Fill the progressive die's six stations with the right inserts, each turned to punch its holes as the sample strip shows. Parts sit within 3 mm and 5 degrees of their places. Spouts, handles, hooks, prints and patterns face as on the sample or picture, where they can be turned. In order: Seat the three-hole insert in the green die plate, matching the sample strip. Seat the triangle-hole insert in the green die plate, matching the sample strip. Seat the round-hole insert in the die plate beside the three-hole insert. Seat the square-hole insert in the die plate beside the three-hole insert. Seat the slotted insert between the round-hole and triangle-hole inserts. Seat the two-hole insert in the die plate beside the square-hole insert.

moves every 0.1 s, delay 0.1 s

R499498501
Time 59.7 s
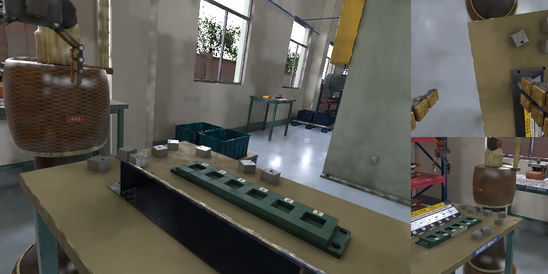C515 R410515381500600500573500568132e379369448

B500502500
B499506499
B498512499
B497519498
B496525498
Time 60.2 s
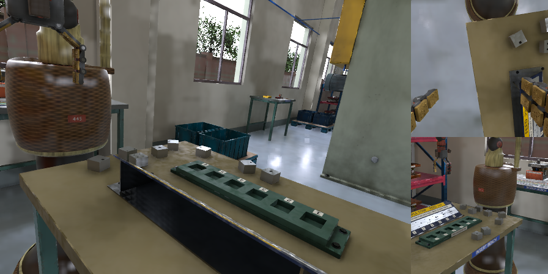C515 R411515383500600500573500568132e380369449

B496531497
B495537496
R500499501 B494543496
B493548495
B492552495
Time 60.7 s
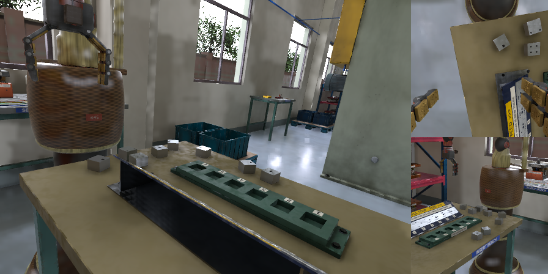C515 R421515397500600500574500567132e390369462

B492556495
B491559495
B491562494
B491565493
B491567493
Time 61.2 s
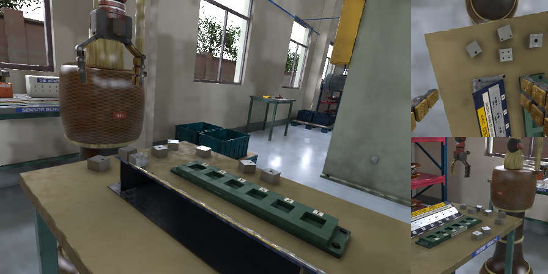C515 R436515416500600500575500566132e407369484

B491568493
B490568494
B490568494
B490567494
B491565493
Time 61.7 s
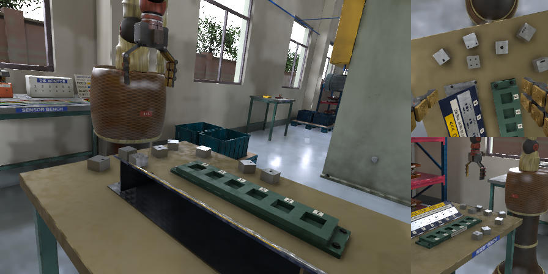C515 R458514443500600500577500564132e428369509

B491563494
B491561494
B492558494
B492554494
B493549495
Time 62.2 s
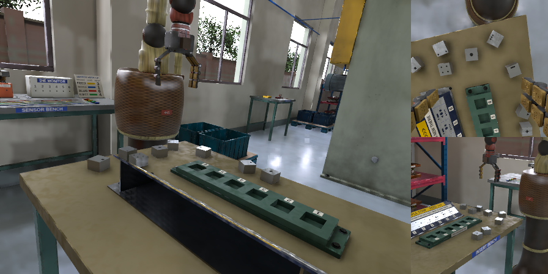C515 R477514465500600500578500562132e449369532

B494544496
B495539497
B495534497
B496528497
B497522498
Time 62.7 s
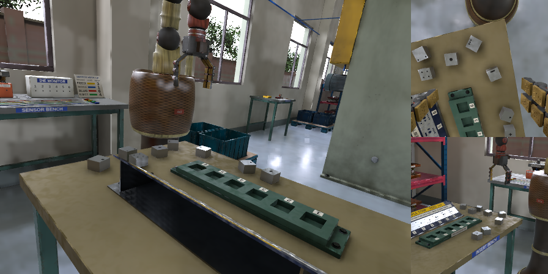C515 R489515479500600500579500561132e463370547

B498515499
B498508499
B499504498
B501505493
B504510485
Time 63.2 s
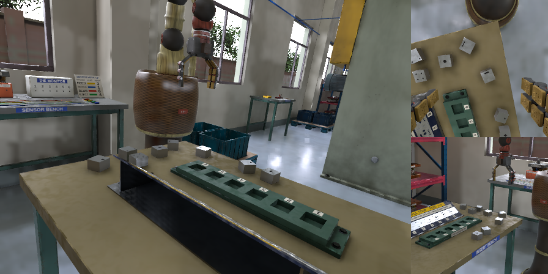C515 R492515483500600500579500561132e467370552

B506516476
B508523467
B509528459
B511534451
B514539443
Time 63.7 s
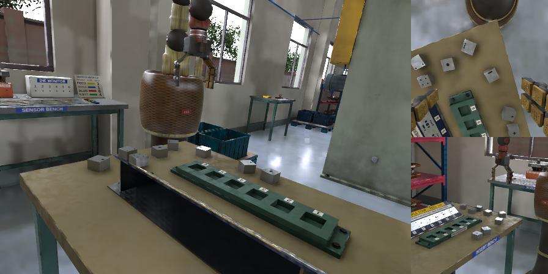C515 R489515482500600500585500553132e471369553

B516543436
B518547430
B519550426
B520554421
B521556417
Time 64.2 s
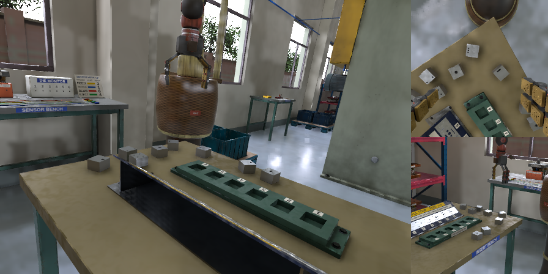C515 R481515481500600500595500530132e481370554

B522559414
B523560412
B524560411
B524560410
B524560411
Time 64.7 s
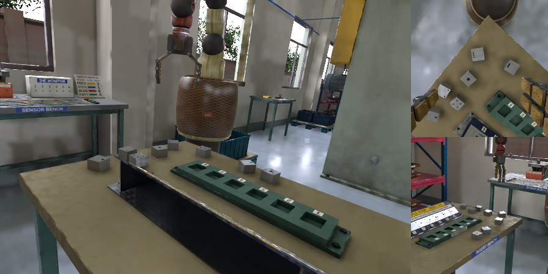C515 R472514482500600500600500500132e493370552

B523559413
B522557416
B521554419
B519552423
B518549428
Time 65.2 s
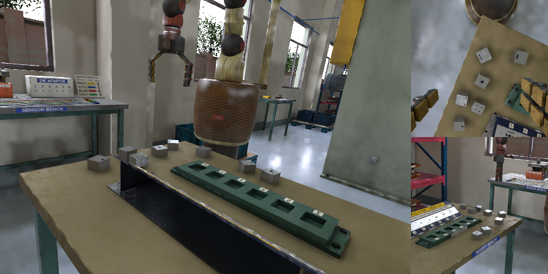C515 R464514486500600500596500471132e504370547

B516545434
B515540441
B513535448
B511530455
B508525463
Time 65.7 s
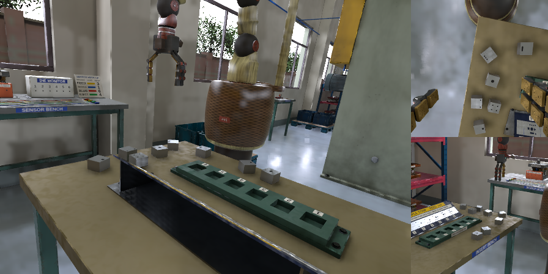C515 R459514490500600500587500451132e511369541

B506519472
B504513481
B502507490
hold
hold
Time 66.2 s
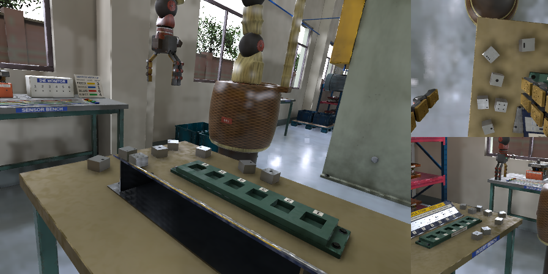C515 R457514492500600500583500445132e514369538

hold
hold
hold
R502500500500500500460
R504508501500499500460
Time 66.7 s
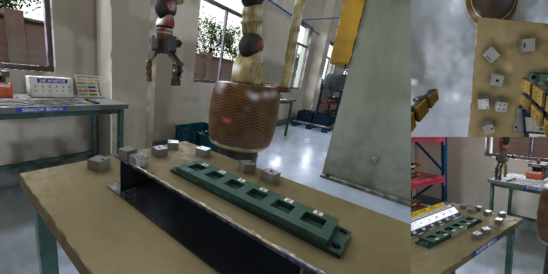C515 R457515492500600500583500445132e514369538

R507519502500496500460
R512534503500488500500
R515545502500480500460
R518552503500475500460
R518553503499473500460
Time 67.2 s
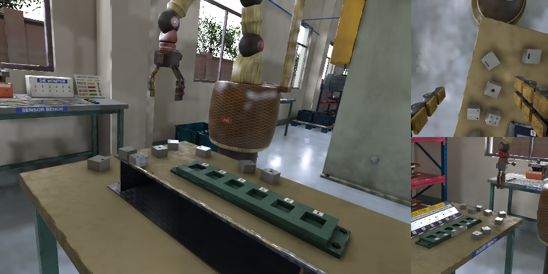C515 R462530492500600501593500462110e510375533

R519553503499473500462
R518553503499473500500
R516549503499476500500
R513542503499481500500
R509531502499489500500
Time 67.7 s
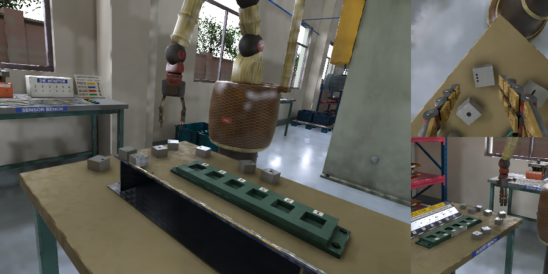C515 R469555493501600501600499503069e502390522

R506521502
R503509501500499501500
hold
hold
hold
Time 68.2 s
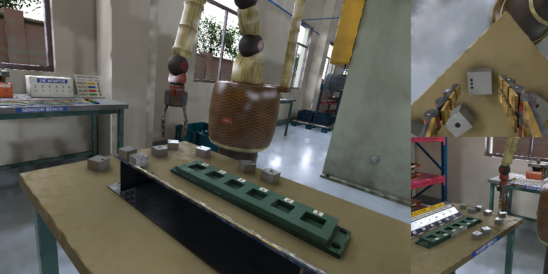C515 R472565493500600501599500513068e499397518

R500499501
hold
hold
R501498502
hold
hold
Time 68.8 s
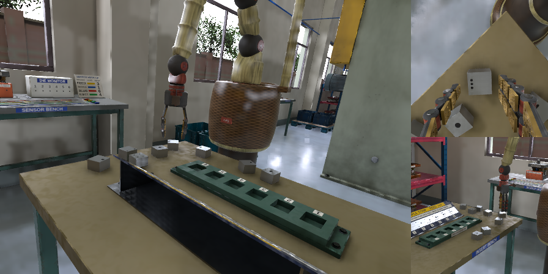C515 R472565493500600501599500513068e499397518

R500498501
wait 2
R501506500
R501513499499499500492
R501517500
R500514499500500500466
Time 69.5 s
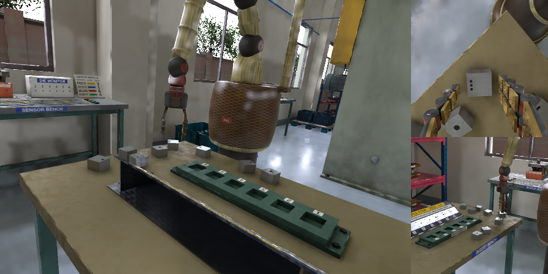C515 R472568493500600500599500513068e498400517

R500510501
R501505501500500500460
R500501501499500500460
R501499501499500500460
R500498501500500500460
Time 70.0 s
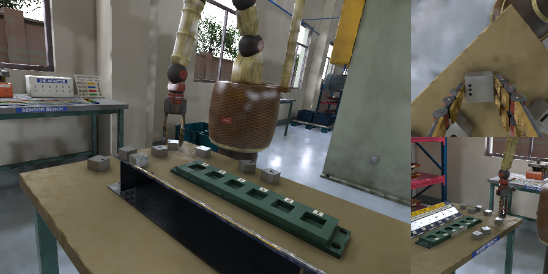C515 R472573493500600500599500514046e496404515

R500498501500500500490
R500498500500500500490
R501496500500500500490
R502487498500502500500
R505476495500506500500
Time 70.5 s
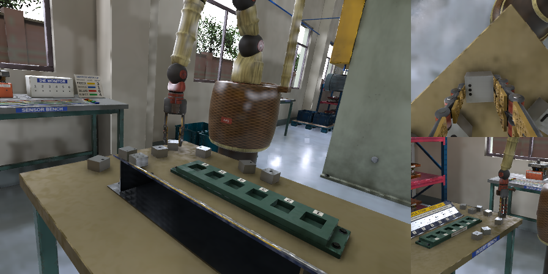C515 R472573493501600500599499514046e496404515

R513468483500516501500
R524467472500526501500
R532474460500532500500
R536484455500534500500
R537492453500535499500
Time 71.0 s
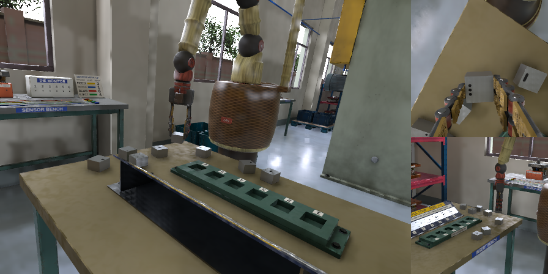C515 R478561484499600500599501487046e507394513

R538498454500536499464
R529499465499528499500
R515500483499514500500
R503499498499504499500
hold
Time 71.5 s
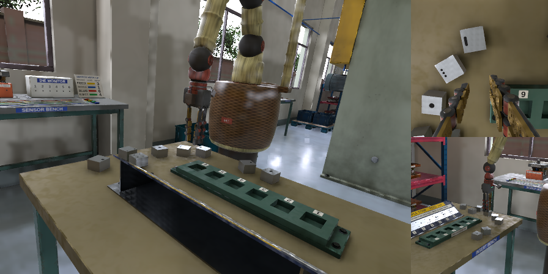C515 R494559461499600501578501437034e518395503

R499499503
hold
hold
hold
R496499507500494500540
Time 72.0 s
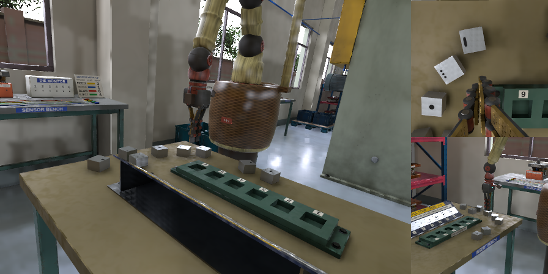C515 R494559462500600500578500437000e518396503

R492501513500486500540
R491501516500474500540
R492501514499463500540
R494500511499456500540
R495501509500453500540
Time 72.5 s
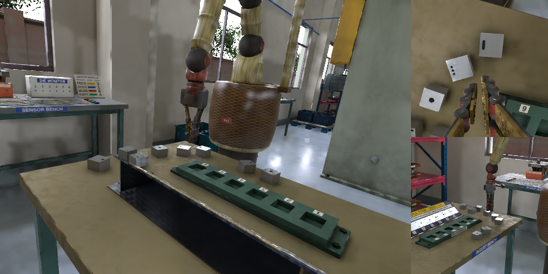C515 R491560467500600500594500465012e515396505

R496500507500452500540
R496500507500452500539
R496500508500452500500
R495501509500452500500
R495501509499452500500
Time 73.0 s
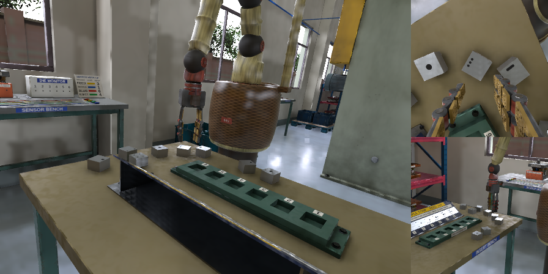C515 R489561470500600500593500538052e513396506

R495501509499453500500
R495502510500457500500
R494503510500463500500
R494506510500474500500
R495508509500485500500
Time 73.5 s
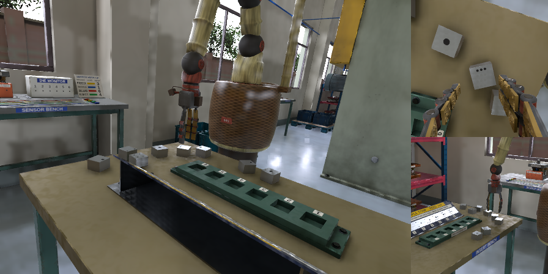C515 R487562474500600500537500593068e511396508

R498506506500494500500
hold
hold
R500498502500500500500
hold
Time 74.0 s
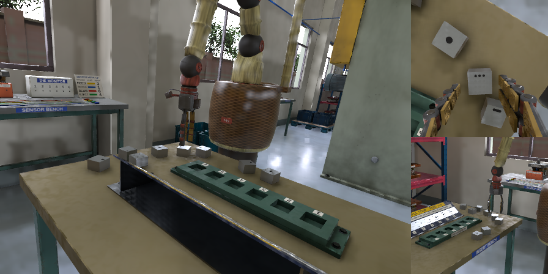C515 R486565477500600500519500598068e509398508

hold
R500505501
R500512501500501500492
R501517502
R500516501500500500466
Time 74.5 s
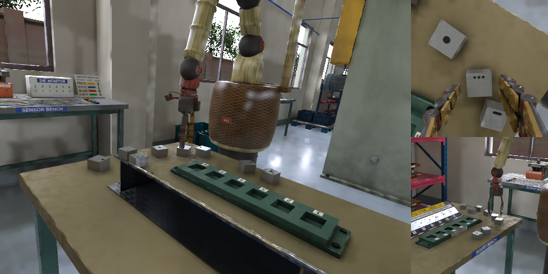C515 R486568477500600500520499598068e508400507

R500510502
R500505502499500500460
R500500501499500501460
R500499501500500501460
R500498501500500500460
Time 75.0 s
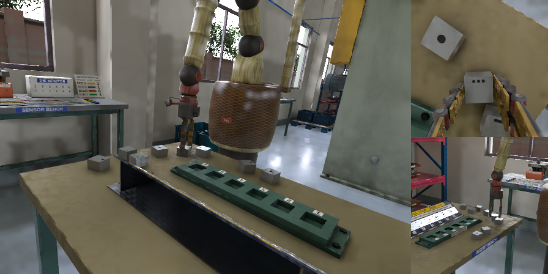C515 R486573477500600500519500598047e507405505

R500498501500500500490
R500498501500500500490
R500496500500500500490
R501487499500503500500
R505475494500507500500
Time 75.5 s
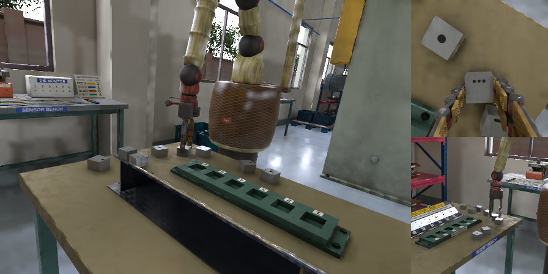C515 R486573477500600500519500598046e507404505

R514467482499517500500
R525467470500528500500
R532475458500535500500
R535484452500537500500
R537492451500538500500
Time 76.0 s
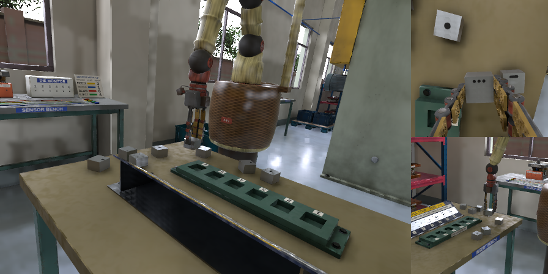C515 R496560463499600500557500582046e517396504

R537495451499538500500
R537497453499538499500
R537497453499538499500
R536497452499538500500
R537497452499538500500
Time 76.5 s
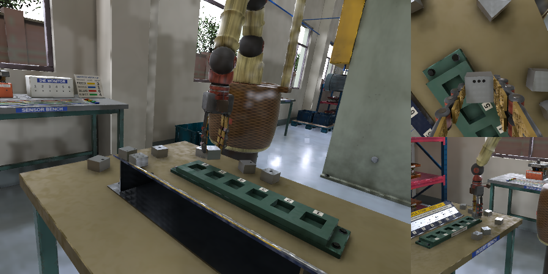C515 R513559437500600501596500529046e530400492

R537497452499538500500
R537498452499538500500
R536498452499538500500
R536498453499537500500
R533499455499534500500
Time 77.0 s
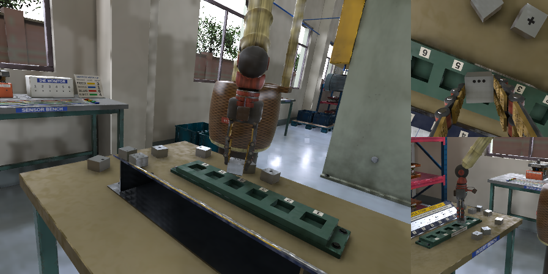C515 R531559412499600501593501464046e542409481

R530501460498529500500
R523503470498518499500
R516503481498508499500
R507501492
R502498498499501500500
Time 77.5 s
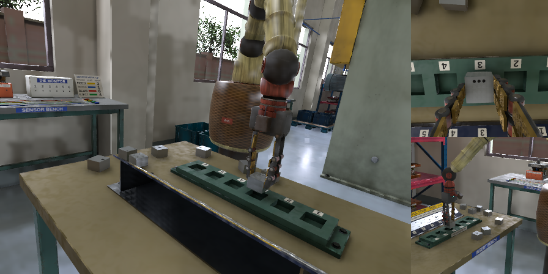C515 R542562395500600500576500435046e549420473

R499496501
hold
hold
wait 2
R499495502
hold
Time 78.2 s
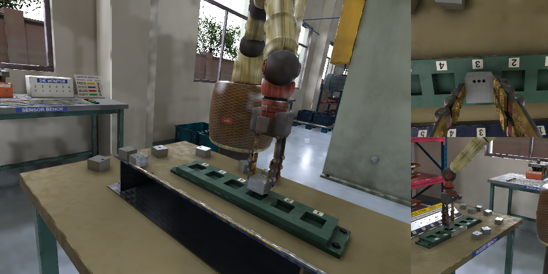C515 R543562394500600500575500434046e549421473

hold
hold
hold
R498500500
R497504499500500499500
R497505500
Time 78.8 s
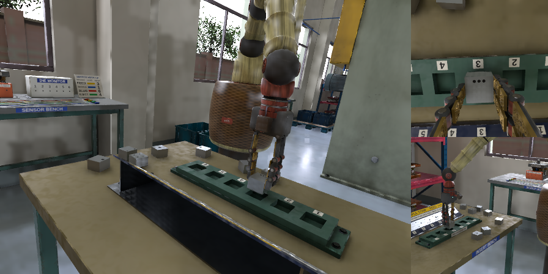C515 R542562394500600500575500434046e549421473

R498503501
R499501501
R500502502
R500503502
R500505502
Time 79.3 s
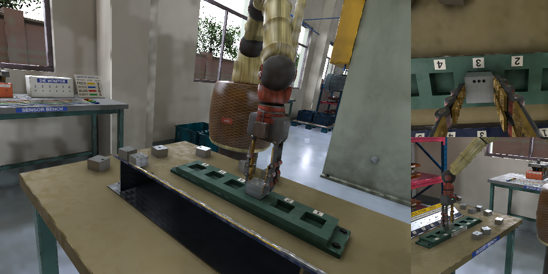C515 R541566394501600500575499434046e548424472

R500506501
R500506502
R500502502
hold
hold
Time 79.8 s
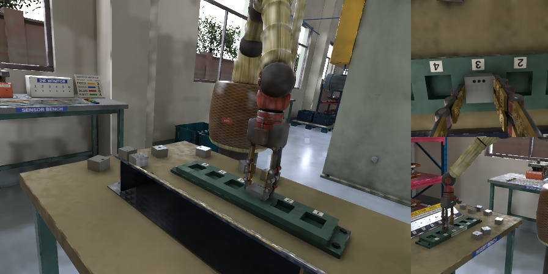C515 R542569394500600500575499434046e548427471

R499500501501500500512
hold
hold
hold
hold
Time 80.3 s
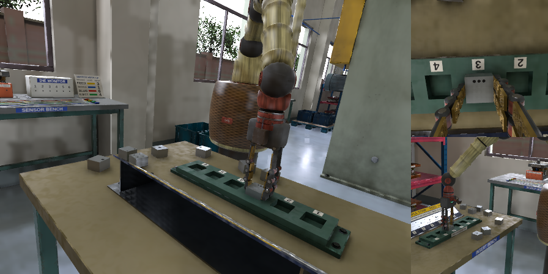C515 R542569394500600500575500434046e548428470

R500498502
hold
hold
R500492503500500500509
R500483502500501500500
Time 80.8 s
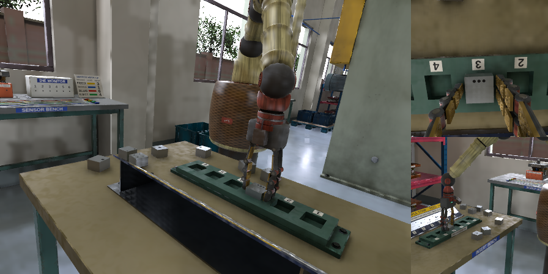C515 R542570394500600500575500434058e548428470

R500473506499504500500
R500469515500507500500
R500474529500510500500
R500484541500512500500
R501494550500514500500
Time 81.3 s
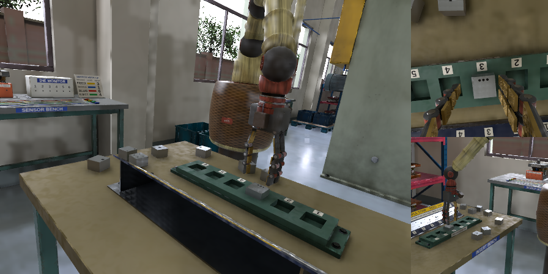C515 R542560397500600500571500429067e549416475

R501498553501515500500
R501499553501515500500
R501499553501514500500
R501499553501514500500
R501500553501514500500
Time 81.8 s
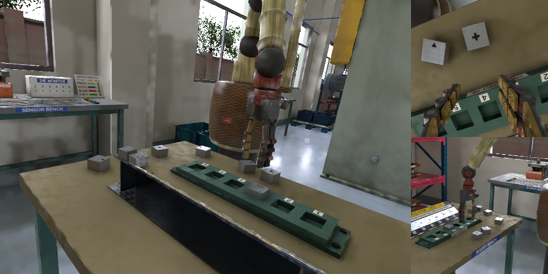C515 R544558422500600499551500414067e549403486

R500504551501514500500
R500508546500512500500
R500512536500508500500
R501513523501504500500
R500511511
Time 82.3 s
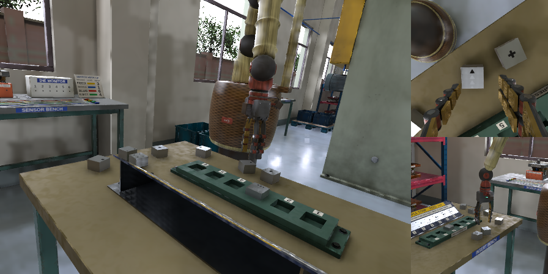C515 R545562447500600499529499404067e550397493

hold
R500500502
hold
hold
hold
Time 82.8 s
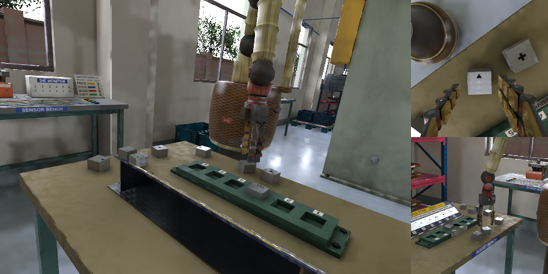C515 R545565450500600500528500404067e550399492

hold
R499506500
R499512500500501500493
R499517501
R500515501499501500467
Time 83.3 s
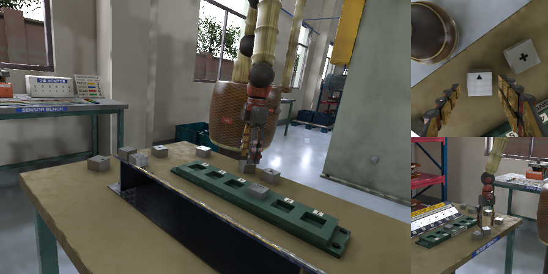C515 R545568450500600501528501404067e549402490

R500510502
R500504502499500500460
R500500502500500500460
R500499502500500500460
R500499501500500500490
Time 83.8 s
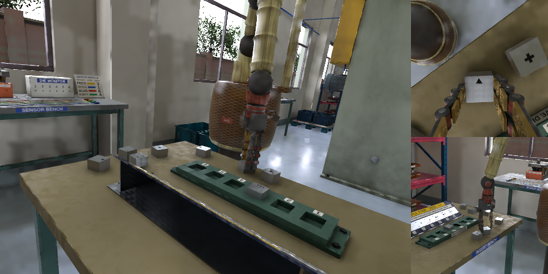C515 R545573450500600500527500404046e549405488

R499497501500500500490
R498487500500502500490
R494475498500506500500
R482466492499516500500
R468465487500525500500
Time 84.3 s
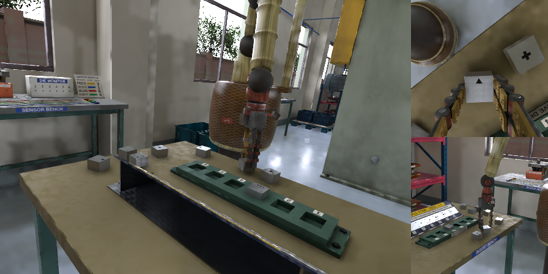C515 R545571450500600500526500403046e549402490

R455473480500533500500
R447483475500536500500
R444494474500537501500
R444497473500537501500
R448499476500534501500
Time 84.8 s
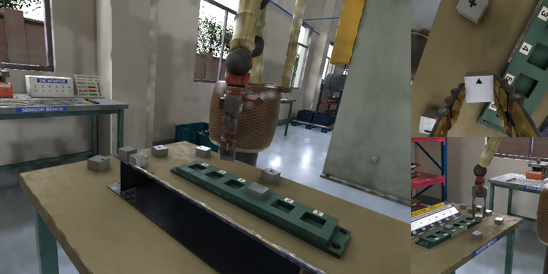C515 R522559440501600500470501405046e536399492

R453500479499529501500
R464503485499518501500
R476505490499508501500
R488503496499502501500
hold
